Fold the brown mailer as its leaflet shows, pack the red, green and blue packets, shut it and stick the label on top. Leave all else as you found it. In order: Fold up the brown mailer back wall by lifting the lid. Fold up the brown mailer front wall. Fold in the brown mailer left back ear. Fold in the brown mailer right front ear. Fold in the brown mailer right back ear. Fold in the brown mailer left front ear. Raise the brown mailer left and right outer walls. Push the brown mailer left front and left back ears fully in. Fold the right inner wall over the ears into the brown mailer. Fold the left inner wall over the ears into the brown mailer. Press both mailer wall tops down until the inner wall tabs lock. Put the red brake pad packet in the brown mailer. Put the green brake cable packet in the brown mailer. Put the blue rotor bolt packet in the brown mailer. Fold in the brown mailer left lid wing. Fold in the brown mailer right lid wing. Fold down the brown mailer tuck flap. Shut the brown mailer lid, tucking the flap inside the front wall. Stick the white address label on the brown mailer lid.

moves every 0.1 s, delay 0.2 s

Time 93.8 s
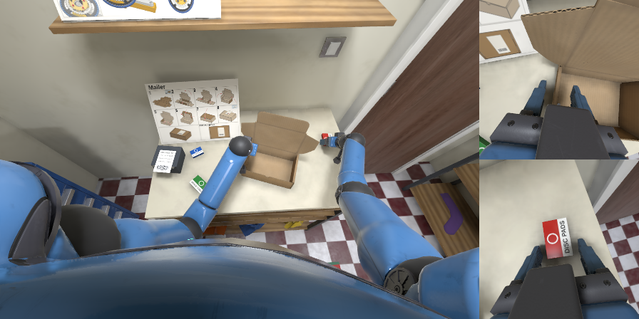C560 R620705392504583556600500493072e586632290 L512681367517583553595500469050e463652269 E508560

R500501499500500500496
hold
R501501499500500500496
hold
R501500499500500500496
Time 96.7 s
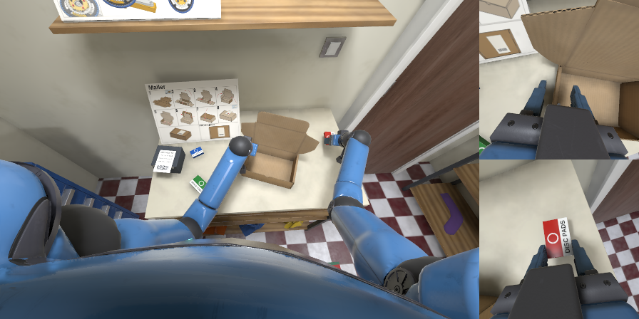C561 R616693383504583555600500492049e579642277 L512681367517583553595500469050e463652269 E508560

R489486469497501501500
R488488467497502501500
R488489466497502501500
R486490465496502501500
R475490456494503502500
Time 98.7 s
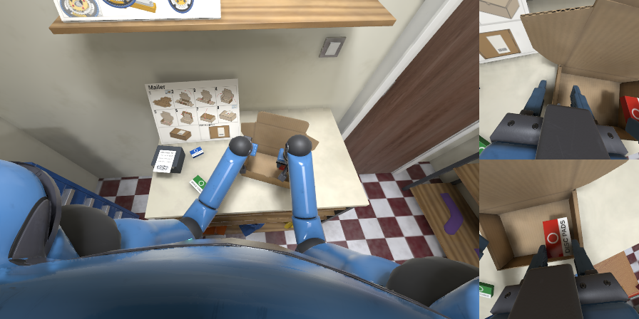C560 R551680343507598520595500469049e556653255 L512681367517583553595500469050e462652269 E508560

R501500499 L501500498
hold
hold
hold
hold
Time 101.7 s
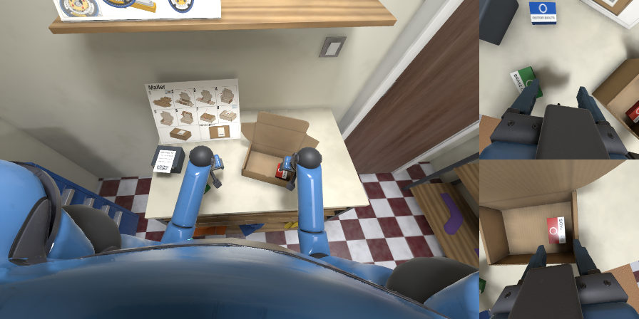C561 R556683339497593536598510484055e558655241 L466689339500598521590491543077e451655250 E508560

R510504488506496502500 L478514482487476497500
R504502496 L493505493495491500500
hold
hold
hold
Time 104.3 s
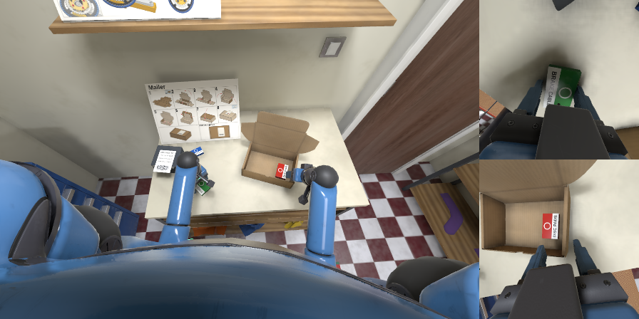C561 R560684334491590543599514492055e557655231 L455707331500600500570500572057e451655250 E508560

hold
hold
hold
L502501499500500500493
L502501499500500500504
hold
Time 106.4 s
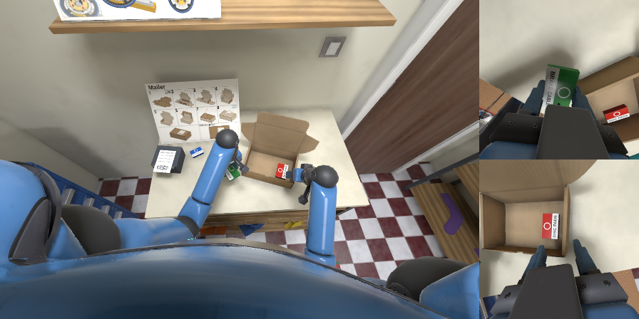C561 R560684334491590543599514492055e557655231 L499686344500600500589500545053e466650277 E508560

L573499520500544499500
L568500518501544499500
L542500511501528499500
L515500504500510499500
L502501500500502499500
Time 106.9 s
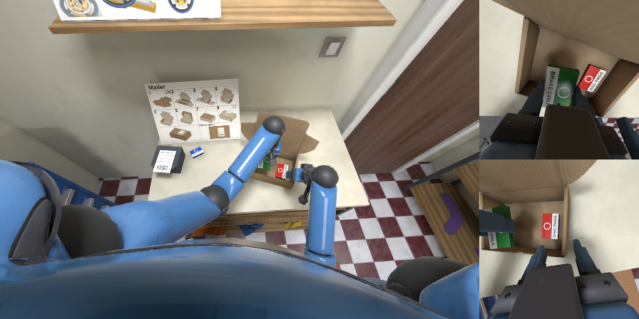C561 R560684334491590543599514492055e557655230 L535685354499600500596501474053e487636292 E508560

hold
hold
hold
hold
L502501500
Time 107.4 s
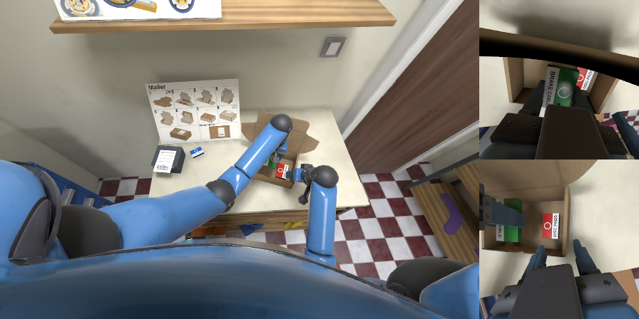C560 R560684334491590543599514492055e558655231 L537685355500600500595500470053e488636293 E508560

L501501500
hold
hold
hold
L501520499
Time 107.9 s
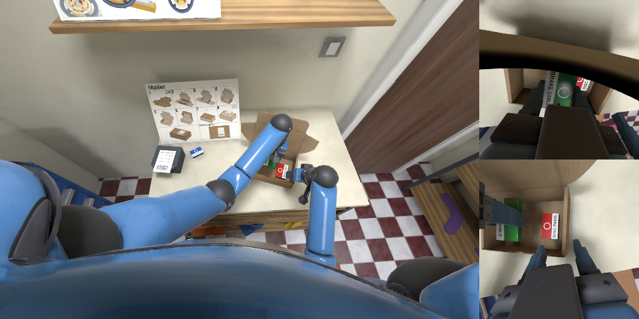C560 R560684334491590543599514492055e557655231 L537685355500600500595500470053e487636293 E508560

L501538500
L501540501501499500500
L501534501
L501528500
L500521499500500500510
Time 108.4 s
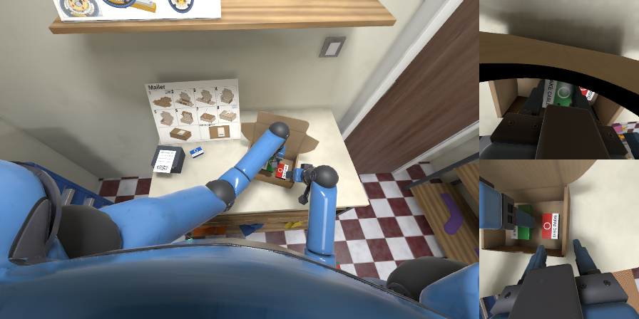C561 R560684334491590543599514492055e557655230 L537699355500600500596500471053e487636293 E508560

L500512499500500500506
hold
hold
hold
hold
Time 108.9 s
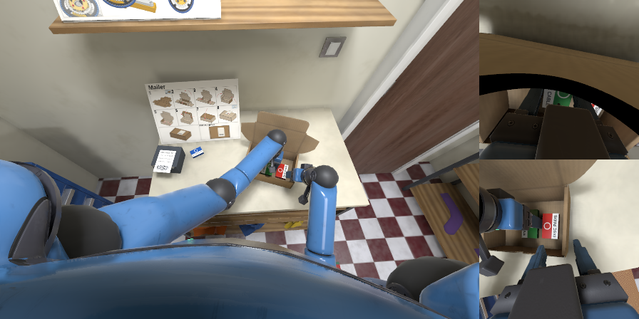C560 R560684334491590543599514492055e557655231 L537707356500600500596500471063e488635294 E508560

hold
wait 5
L501477499
L500455499
L491452501501502500500
L478461504500505500503
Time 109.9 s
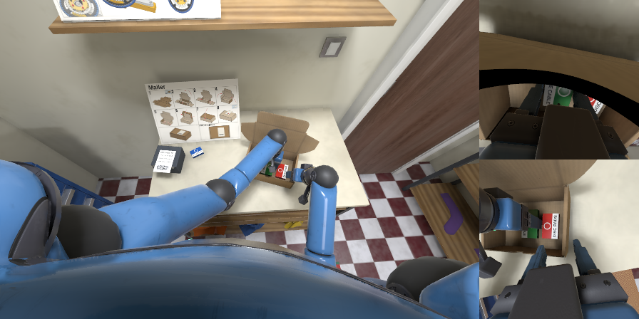C561 R560684334491590543599514492055e557655230 L537700355500600500596500471059e487636293 E508560

L461474508500509500500
L446487512500512501500
L437496513499514501500
L434499514499516501500
L434502514500516501500
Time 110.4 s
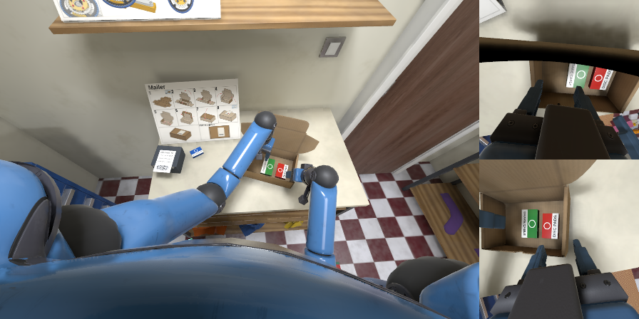C560 R560684334491590543599514492055e557655231 L517684360500600501590500456062e475641292 E508560

L434504514500516500500
L434507514500515500500
L435509514501515501500
L435513513501515501500
L435516513500515501500
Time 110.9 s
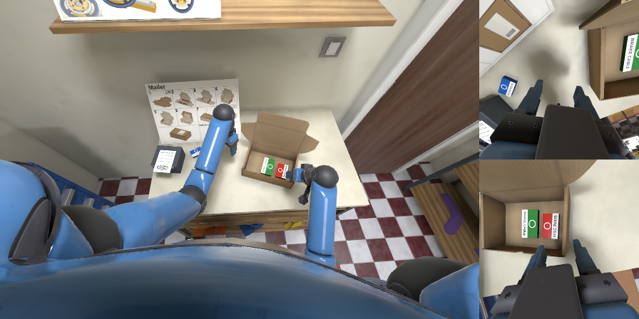C560 R560684334491590544599514492055e557655231 L481686369501600500573499432062e461645292 E508560

L437518513500515501500
L442518513501514501500
L464511507501509501500
L488503502
hold
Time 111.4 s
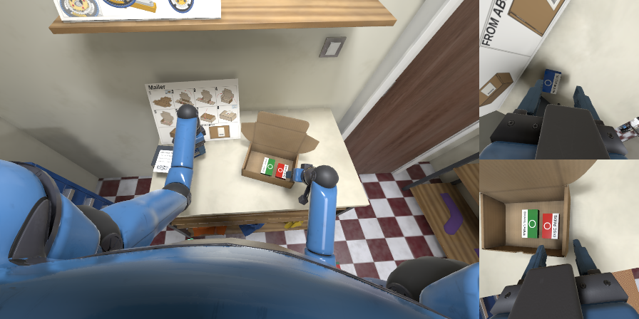C561 R560684334491590543599514492055e557655230 L448695376500600500552500415062e450643295 E508560

hold
hold
hold
L501513499
L502524499500501500500
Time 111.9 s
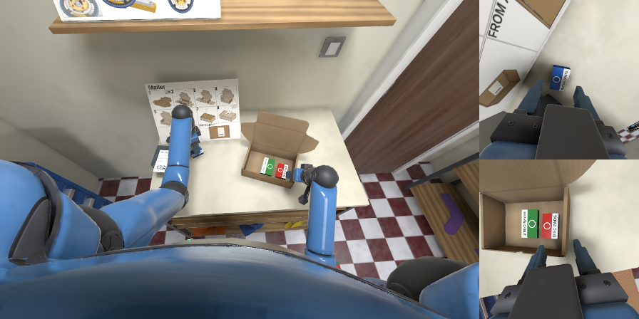C560 R560684334491590543599514492055e557655231 L446695377500600501551501414062e450643295 E508560

L503528499
L503525499500501500500
L502515498
hold
L501500498
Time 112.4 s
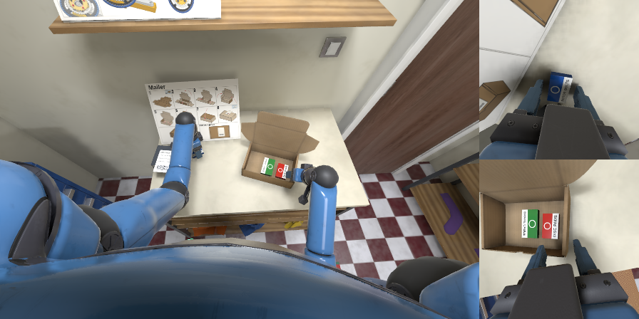C561 R560684334491590543599514492055e557655231 L447707376500600500550500413062e450643295 E508560

L501500499500500500493
L501500499
hold
L501500498500500500493
hold
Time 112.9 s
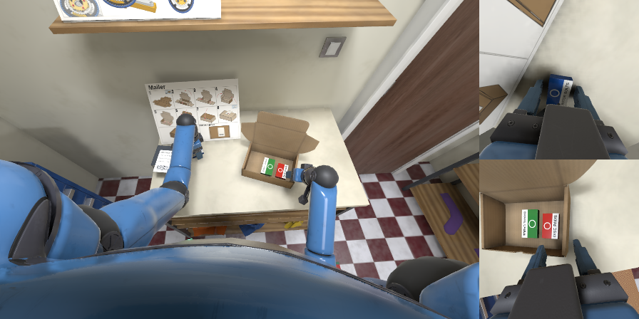C560 R560684334491590543599514492055e557655231 L447708377500600500550500413055e450643295 E508560

L501500499500500500493
hold
L501499499500500500493
hold
L501500499500500500493
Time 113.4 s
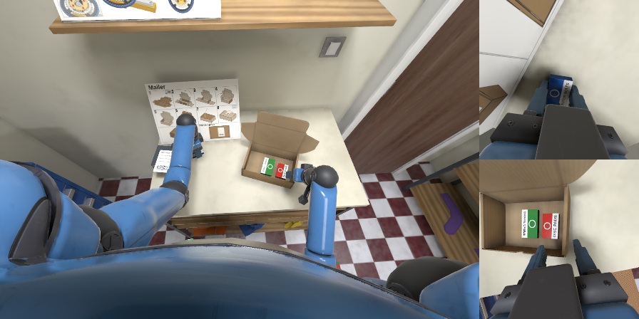C560 R560684334491590543599514492055e557655231 L447708377500600500550500413040e450643296 E508560

hold
hold
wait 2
L509484496501497501500
L520469494501494501500
L535465491500490500500
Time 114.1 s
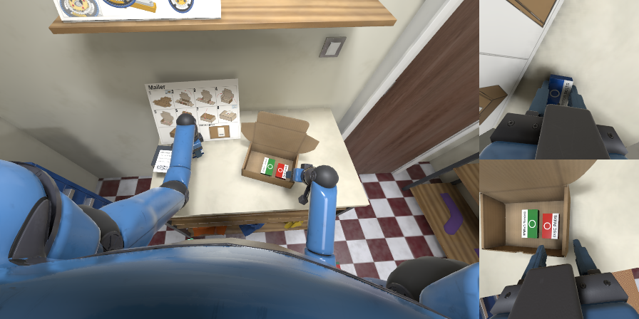C561 R560684334491590543599514492055e557655230 L448707376500600499551499414039e451644295 E508560

L550468488500486500500
L559473486500484500500
L563478486500482500500
L566483485499481499500
L567487485499481499500
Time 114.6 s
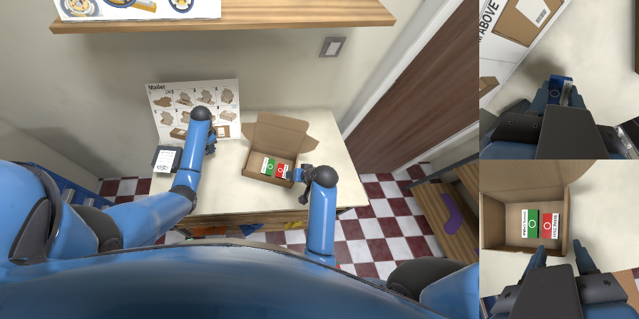C560 R560684334491590543599514492055e557655231 L472690371499600501570501428039e460645292 E508560

L568491485500481500500
L569495485500481500500
L569499484500480499500
L564501485500482499500
L540502491500489499500
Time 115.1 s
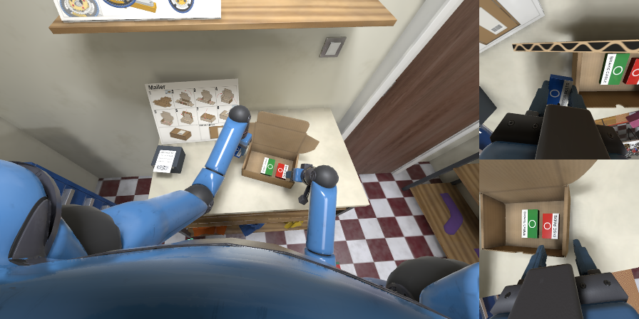C560 R560684334491590543599514492055e557655231 L508684363499600500591501458039e475641293 E508560

L514501497
hold
hold
hold
hold
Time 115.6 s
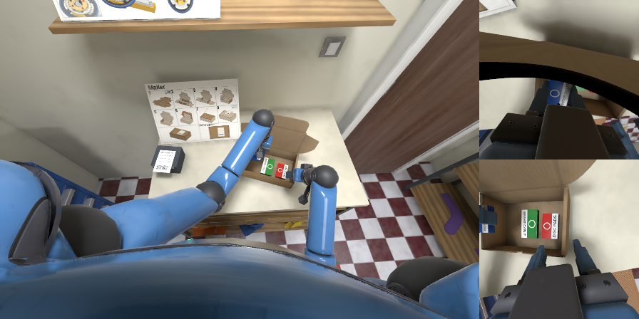C561 R560684334491590543599514492055e557655231 L522685360500600500596500471039e480639293 E508560

L502520499
L501538499500499501500
L500541499
L500535500
L500528500
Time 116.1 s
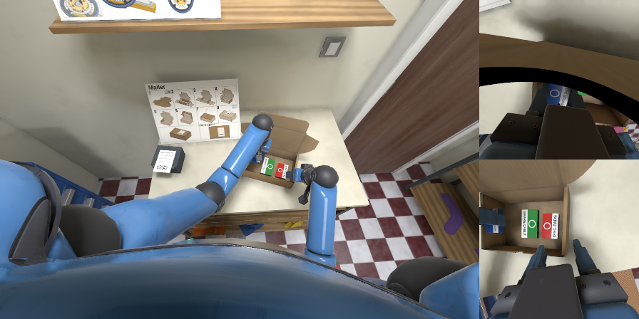C560 R560684334491590543599514492055e557655231 L522695360499600500596501472039e479639293 E508560

L501521499501500500510
L501512499501500500506
hold
hold
hold
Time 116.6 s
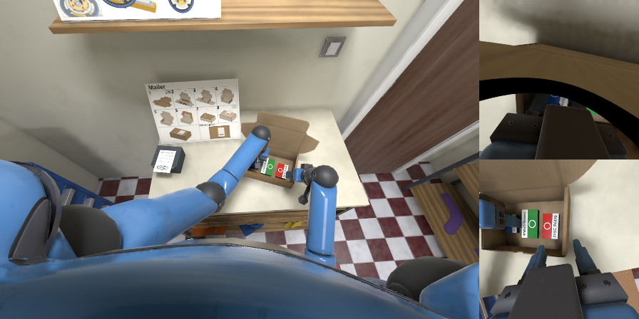C560 R560684334491590543599514492055e557655231 L522707361499600500596501472039e480639293 E508560

hold
hold
hold
R512489507500498500496 L501477498500500499500
R522477515500495500500 L500452498
R526474519500493500500 L496442502500501499500
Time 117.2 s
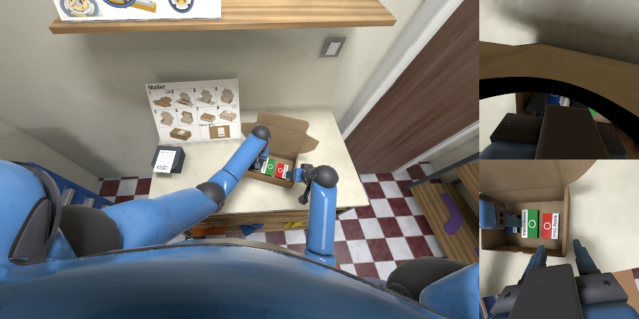C560 R561684334491590543599514493055e558655233 L522706360499600500596501472045e479640292 E508560

R527476519500490500500 L489443505499503498500
R526477519501485500500 L478445511501510494500
R525478520503481500496 L469450518503517489500
R522480519504478499500 L465460522505527484500
R518482517506475499500 L466469524508535481500
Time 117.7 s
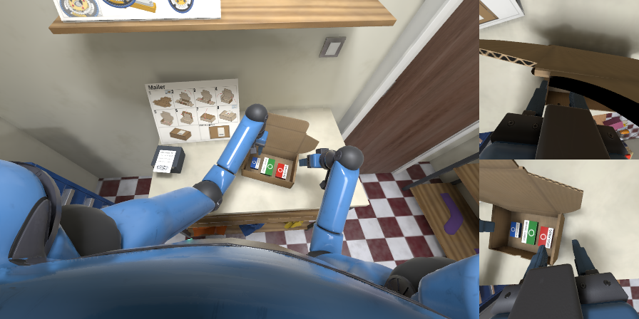C561 R574670345481589542598514514047e564653253 L514675364508600502592493462045e474640295 E508560

R515484516508473499500 L473477524513539480500
R512486514510472499500 L483483523518540480500
R510488512511472498500 L493487521524539481500
R508490510511474498500 L500489518526535483500
R504494506508484499500 L501494510518521490500
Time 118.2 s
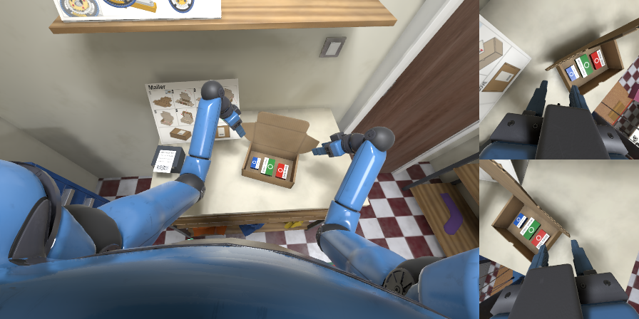C561 R583660354462584540579506561047e575648267 L500660378546589506541485410045e460639301 E508560

L501498502
R501500498
L501500498500500500500
hold
R500503500 L502502499
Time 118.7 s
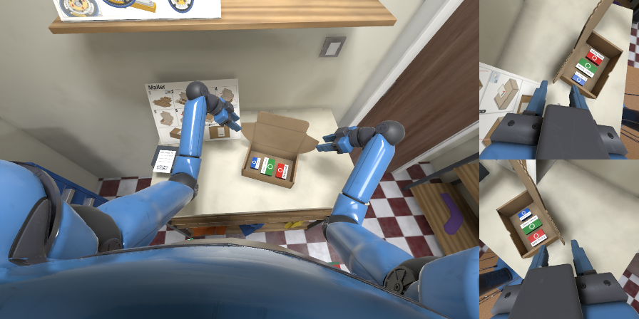C560 R584658357456581539566499575047e577646269 L500658382559580510515501401045e458640301 E508560

R496511504499500500500 L509510501499500501500
R492520507498501500500 L516519502498501501500
R490524509498501501500 L519523503
R490523508499501501491 L518521502499500501491
R492513500 L511513494499500501500
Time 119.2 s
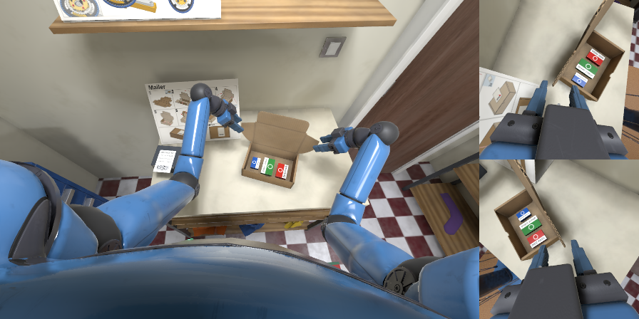C560 R581664359456581538566501575047e575647270 L505664383558581508514499401045e460639301 E508560

R494504492500501500500 L503504487
R497500492 L500500488500500500491
R499499496500500500491 L500499494500500500491
L501500498500500500491
R502502500500500500491 L502501500500500500491
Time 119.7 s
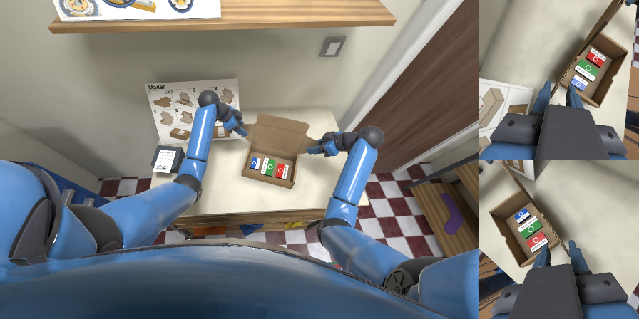C560 R578668359456582538567501574031e573648267 L508668380558581507514498401027e461640299 E508560

L502501500500500500491
R501501498500500500491 L501500499500500500492
L501500498500500500493
R501500498500500500495 L501500498501500500495
L501500499501500500497
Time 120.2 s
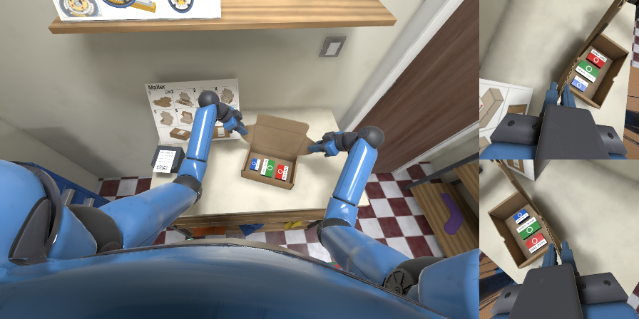C561 R577668359456582538567502574011e573648267 L508668380558581506514498401009e461640299 E508560

R502501499500500500497 L500500499
R501500499500503500500 L500500498500497500497
R497500496500516500500 L501500494500483501500
R493500492501530500500 L503499489500468501500
R490500490501536500500 L505499485500463501500
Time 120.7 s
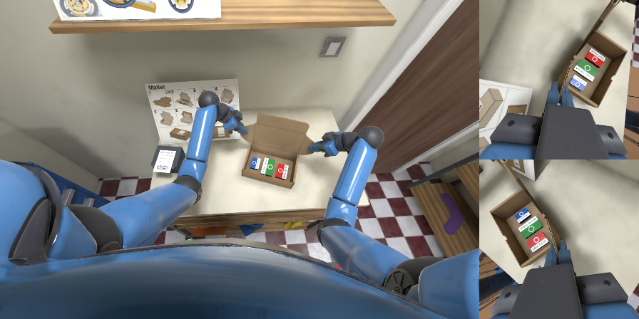C561 R577668359458582540571502571006e571649264 L508668379557581509518498402007e461643295 E508560

R488500491500538500497 L508499486501462501500
R487500495500538499500 L511500489501462501500
R487501498500537499500 L512501491500462501500
R488501501500537500500 L514502493500463501497
R488502500502535499500 L513502492502465500500
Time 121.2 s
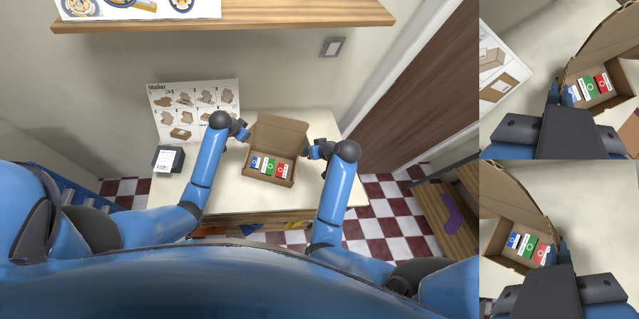C560 R571668356494582557600501509006e561654250 L512668374536582544578499437006e464650278 E508560

R490505493511522497500 L507505488511478497500
R494510485520508495500 L500509483520492494500
R496513480524502494500 L496512480524498493500
R496515480525500493500 L496514481525500493500
R498517484525499492500 L496516484525501494500
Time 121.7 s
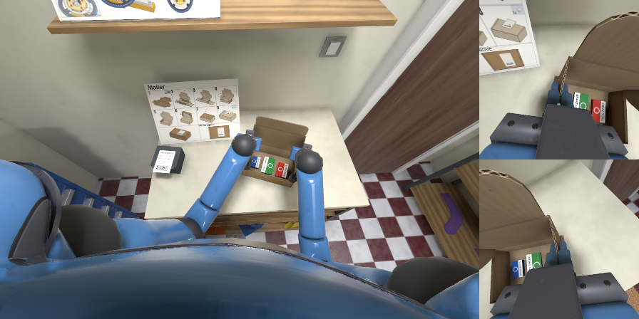C561 R565670352523568569595500468006e558655230 L514670368519568570597499475006e458654260 E508560

R499518487523499492500 L497518488524501494500
R500517491518498493500 L498517491519502496500
R500515493514497494500 L499514493515503498500
R501513494511497495500 L499512494513503499500
R502512494510498495500 L499511494511502499500
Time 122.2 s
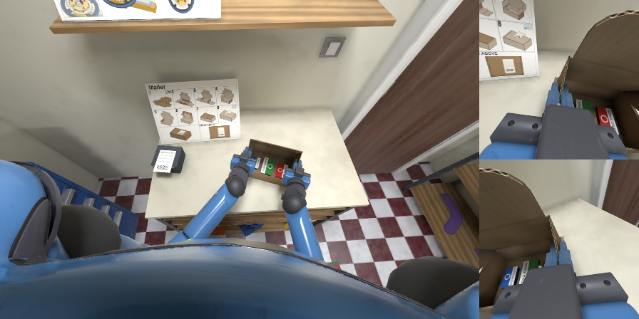C560 R563678346528531591595500470006e562652212 L512678361527531591596500472006e446654245 E508560

R502509495507499497500 L500508495507501499500
L501505497503501500500
R503503499500500500500
hold
R503503499500501500516
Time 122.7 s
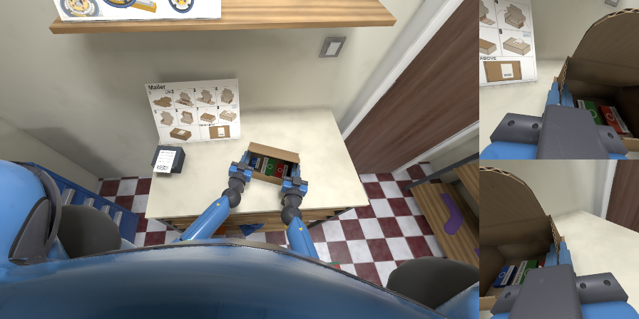C560 R563681344526517595596498474006e562651211 L511681360531517594595502469006e445654243 E508560

hold
hold
hold
hold
hold
hold
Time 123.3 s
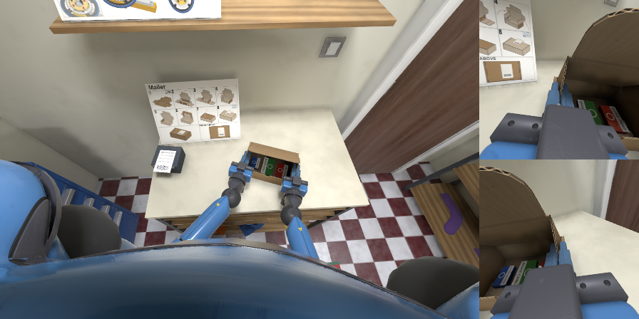C560 R563681344527517595596498473006e563651211 L511681360530517594595503469006e445654244 E508560

hold
hold
R498497487499500499500
R493493469499500499503
R495489465497499497500
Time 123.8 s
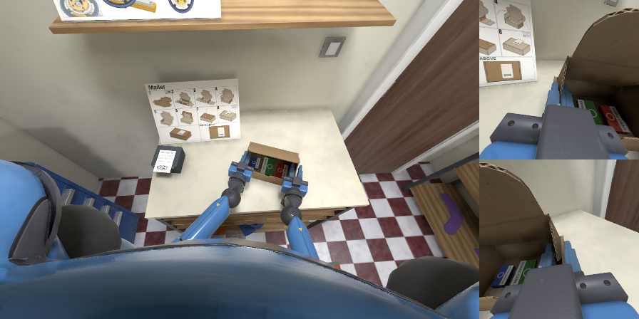C560 R563681342527518595596497473022e563651209 L511681360530517594595503469006e445654243 E508560

R502486476494496494503
R507486485493494493500
R508485488493494492503
R507486491493494492500
R508488495493494493500
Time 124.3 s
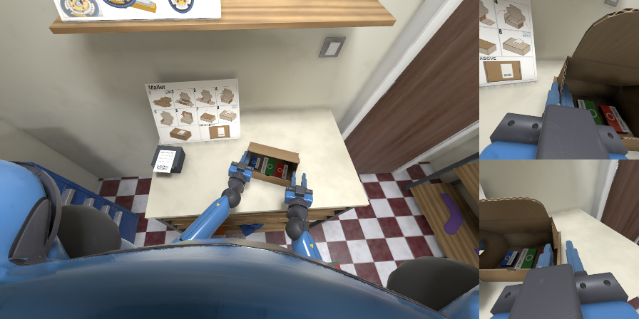C560 R563673330522525594597484481031e565645195 L511681360530517594595503469006e445654243 E508560

R509489498493494494500
R510489499493494493505
R510490499493494493500
R509490499493494493500
R509489498493494493500
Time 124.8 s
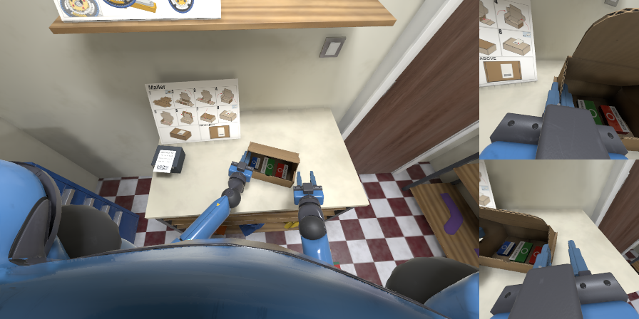C560 R566666328516535592595470494036e557644193 L511681360530517594595503469006e445654243 E508560

R510489498493494494509
R509487501492492492500
R507483506489490488506
R507481509486488486500
R507480509485487486506
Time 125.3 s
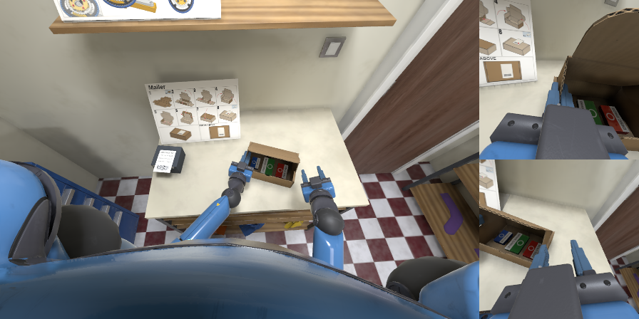C560 R569658329510547587589456514051e551647199 L511681360530517594595503469006e445654244 E508560

R505481510485487486500
R501484512485488486507
R498485513485488486500
R498485513485488486500
R488487517484486484500
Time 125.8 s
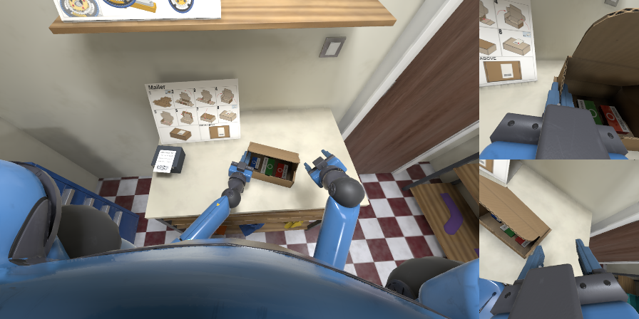C560 R570648336507568573567443547064e556654227 L511681360530517594595503469006e445654243 E508560

R472491522480484481500
R459496523481485483500
R451501520487489488500
R449506517492493492500
R450508514495495495500
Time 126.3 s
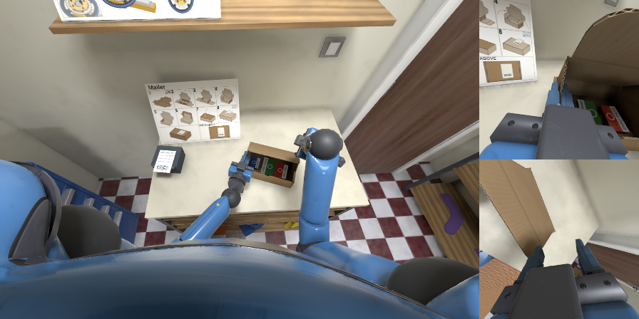C561 R553643347514585552534447578064e555651260 L511681359530517594595503469006e445654243 E508560

R462514502497497498500
R480521486
R493524479
R497524482
R499524488
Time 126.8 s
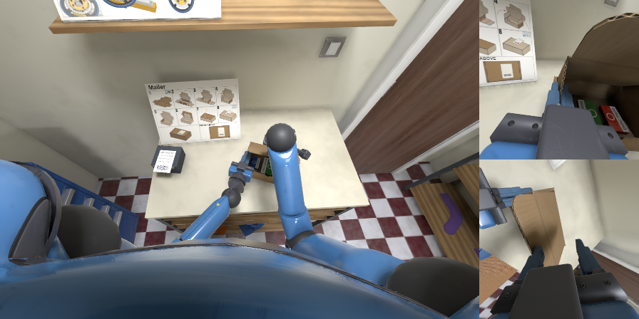C561 R535651346516586548527450582063e550651258 L511681359530518594595503469006e445654243 E508560

R500526493
R501526498
R503525502
R504522505
R505519507
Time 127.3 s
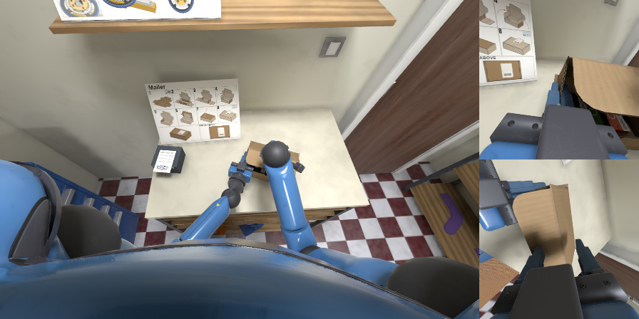C561 R535663344515586548527450582063e552653250 L511682359531517594595503468006e445654243 E508560

R504509502
R501495494
R500491492
R500496495
hold
